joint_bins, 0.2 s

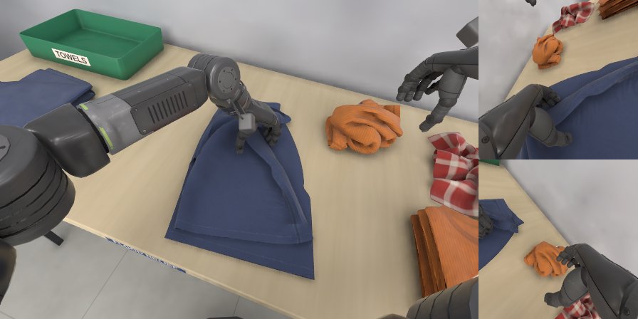R joints 97 112 -56 124 -95 85 -142, 325 -509 193, 0 0 -100, 90 -44 0, 70, tips 15 4 124, 21 89 125, 4 89 125, -13 89 122, -27 92 108. L joints 98 -17 -90 52 103 -55 -27, 479 -275 29, 0 0 -100, 1 100 0, 69, tips 15 -5 125, 21 -89 125, 3 -90 125, -12 -90 122, -27 -91 109. Torso joints 173. Base. Head -26 41. Camera 156 -41 448, 55 -33 -77, -43 -90 7

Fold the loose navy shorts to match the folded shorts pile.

128 128 128 128 128 128 128 187 128 128 128 128 128 128 128 128 128 128 128 128 128 128 128 127 128 128 128 128 128 127 172 128 124 128 127 131 128 129 129 128 128 133 128 128 133 129 128 128 128 128 128 128
